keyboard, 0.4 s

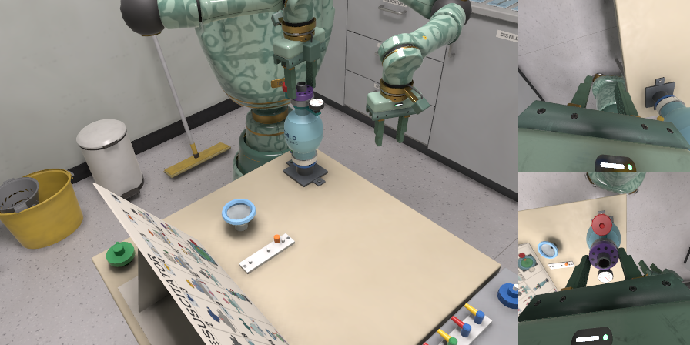R 51 464 855, 1 100 0, 74 -1 67, 51. L 254 608 836, -1 100 0, -99 -1 -16, 41. Base. Camera 712, -6 63 77, 100 10 0

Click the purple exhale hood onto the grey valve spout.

R> f5 x10
